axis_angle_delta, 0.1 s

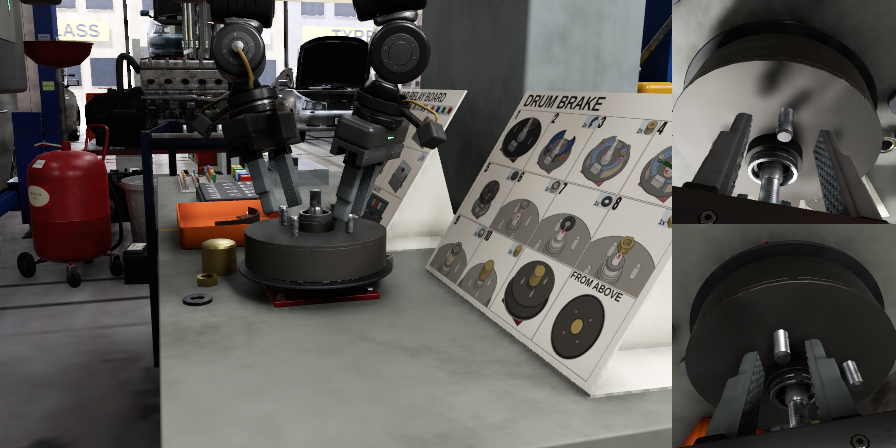R 539 -39 116, -22 22 -95, -71 -70 0, 32. L 464 37 116, 22 -22 -95, 72 69 1, 47. Camera 290 -846 274, 27 94 -21, 96 -27 0

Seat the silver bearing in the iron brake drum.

right position: -0.4 -0.8 2.6; rotation: -0.24 -0.32 -0.92 1.9
left position: 1.3 0.4 2.0; rotation: 0.28 0.28 -0.92 3.9
